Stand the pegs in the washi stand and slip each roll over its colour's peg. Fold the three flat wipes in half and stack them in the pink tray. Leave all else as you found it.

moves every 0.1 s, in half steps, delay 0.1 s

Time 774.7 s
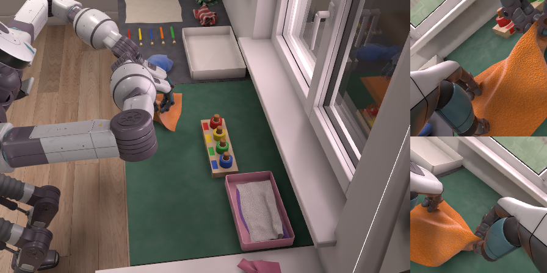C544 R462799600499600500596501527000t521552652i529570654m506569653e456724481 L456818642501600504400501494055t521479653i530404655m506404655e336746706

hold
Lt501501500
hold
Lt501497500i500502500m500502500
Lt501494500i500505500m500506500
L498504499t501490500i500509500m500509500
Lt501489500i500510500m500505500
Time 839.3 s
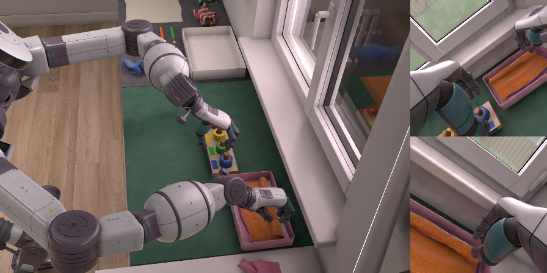C544 R562800473526596505595474516013t521541653i530575655m506575655e429737403 L515779530504600500400504494059t521482653i530402655m506402654e441743635

R488482492498500506500
R488484492500500506500
R488484492500500506500
R490482493498500506500
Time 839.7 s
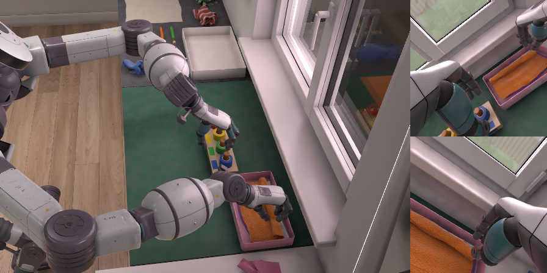C544 R559797471522597504596478516013t521541653i530575655m506575655e427735402 L515779530504600500400504494059t521482653i530402655m506402654e441743635

R489482495498500506500
R487482494500500506500
R488484492500500506500
R488484490498500506500
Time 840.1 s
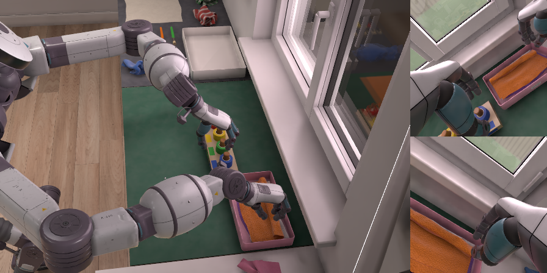C544 R557793470518598504597482517013t521541653i530575655m506575655e426733401 L515779530504600500400504494059t521482653i530402655m506402654e441743635

R490484493498500506500e498484499
R491486495498500506500e496484499
R495490496e498492499
Re500498500
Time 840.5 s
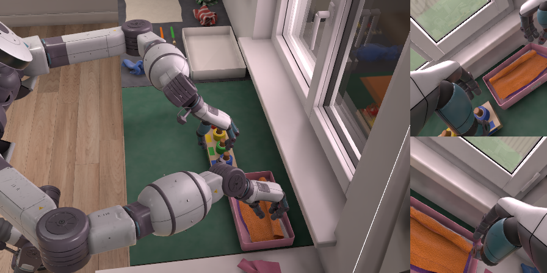C544 R554790469514599503598485517013t521541653i530575655m506575655e425731400 L515779530504600500400504494059t521482653i530402655m506402654e441743635

hold
R500502500
Rt500499500i500501500m500501500 Lt500501500i500499500m500499500
R492494500t500495500i500505500m500505500 L495498503t500505500i500496500m500495500
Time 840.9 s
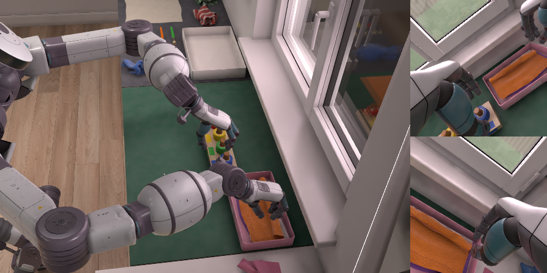C544 R554790468514599503598486517014t521541653i530575655m506575655e425730400 L515779530504600500400504494060t521482653i530402655m506402654e441743635

R484490499499500502500t500492500i500508500m500508500 L490498505t500508500i500492500m500492500
R475482499499500504500t500490500i500510500m500510500 L484498510t500510500i500490500m500490500
R468478501501498504500t500489500i500511500m500511500 L479496513t500511500i500489500m500490500
R464476502501498504500t500489500i500511500m500511500 L476496516t500511500i500490500m500489500
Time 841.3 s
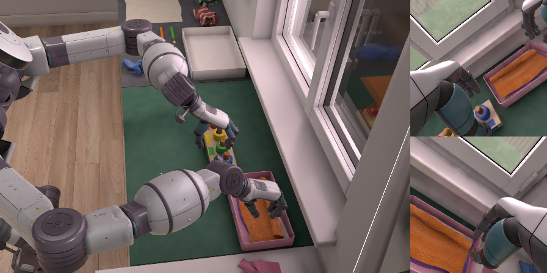C544 R550787468513599502598487517033t521532653i530584655m506585655e423729397 L513779532504600500400504494079t521491653i530392655m506392654e440743637

R461478498498498506500t500489500i500511500m500511500e480484483 L473496515t501509500i500492500m500491500e489492524
R463476499498498506500t500489500i500510500m500510500e481482486 L472496517i500495500
R463476499501498504500t500489500i500510500m500510500e480488483 L472494517
R463480499501498504500t501489500i500511500m500511500e480492483 L474496517t500501500
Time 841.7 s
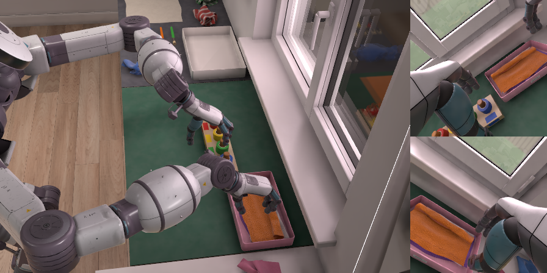C544 R542782468510600502598490518060t521518653i530598655m506599655e418726393 L507778535504600500400504494099t522502653i530382655m506382654e437742642

R463482499498498506500t501489500i500511500m500511500e478492483 L474496515
R460486500t500489500i500511500m500511500e478492483 L473496515
R458488502499498504500t500489500i500510500m500510500 L474494517
R458490502t500492500m500507500 L474494517
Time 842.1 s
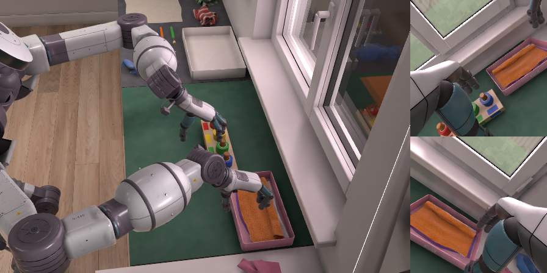C544 R533779468507600501598493520089t521504653i530613655m505613655e413725390 L501777539504600500400504494100t521502653i530382655m506382654e435742647

R456494501501498502500 L472496517501500502500
R456494501 L474496517
R456496499499498504500 L474496515
R458496502e477494485 L472496517499500502500
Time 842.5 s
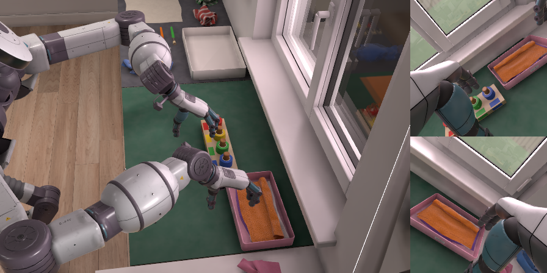C544 R524777468506600502598493521100t521498653i530617655m505618655e408726385 L495776542504600500400504494100t521502653i530382655m506382654e432742651

R458494502e476492484 L472496517
R458494502501500502500 L474494517
R458494502501498504500 L472494517
R456496499 L474496517
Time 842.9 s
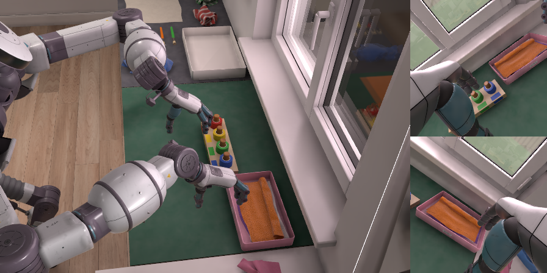C544 R514776469505600501598495522100t521498653i530617655m505618655e403725382 L489775546503600500400503494100t521502653i530382655m506382654e429742655

R456494501 L474496517e485490521
R458494502499500502500 L474496517
R458494502 L472494517
R458494502499498504500 L474496515
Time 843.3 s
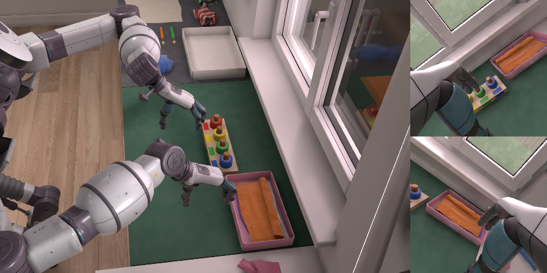C544 R505775469504600501597496522100t521498653i530617655m505618655e398726378 L484774549503600500400503494100t521502653i530382655m506382654e426741660

R460494500e478494489 L478498512
R468496501 L484498510
R477498501 L489498507
R487500500 L494498505
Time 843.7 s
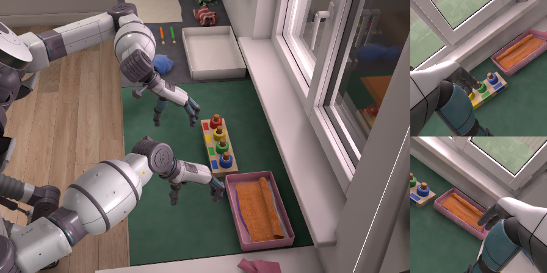C544 R497774469503600501597497523100t521498653i530617655m505618655e393726376 L479774552503600500400503494100t521502653i530382655m506382654e424741662

hold
hold
hold
hold
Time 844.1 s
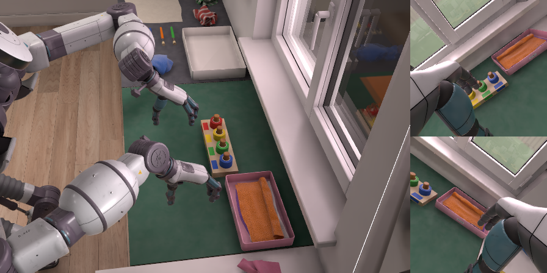C544 R496774469502600501597497523100t521498653i530617655m505618655e393726376 L479774552503600500400503494100t521502653i530382655m506382654e424741662

hold
hold
hold
hold
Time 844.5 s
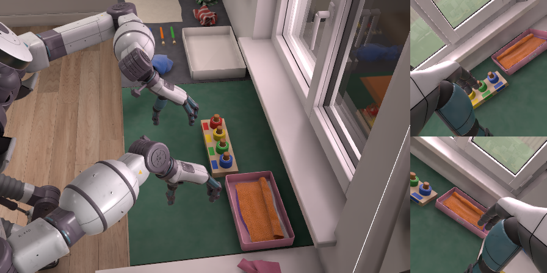C544 R496774469502600501597498523100t521498653i530617655m505618655e393726376 L479774552503600500400503494100t521502653i530382655m506382654e424741662

hold
hold
hold
hold
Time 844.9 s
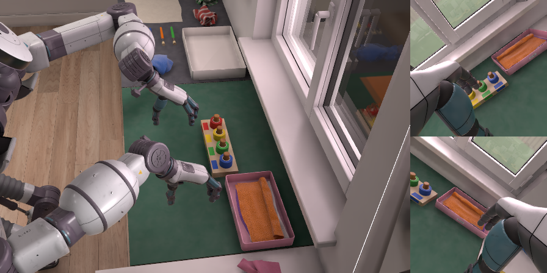C544 R496774469502600501597498523100t521498653i530617655m505618655e393726376 L479774552503600500400503494100t521502653i530382655m506382654e424741662

done
